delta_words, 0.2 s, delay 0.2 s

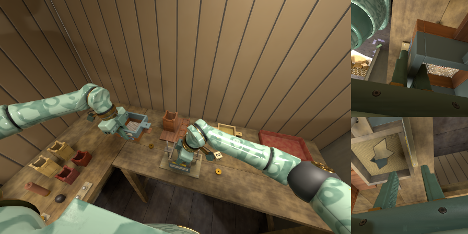R 18 543 289, -30 95 8, -27 0 -96, 37. L -214 469 352, 30 95 -9, 28 0 96, 8. Base. Camera 1535, 0 71 71, 100 0 0

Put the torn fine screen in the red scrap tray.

R down 46 tipright 1 L right 0 tipaway 0 close 7 B500500500
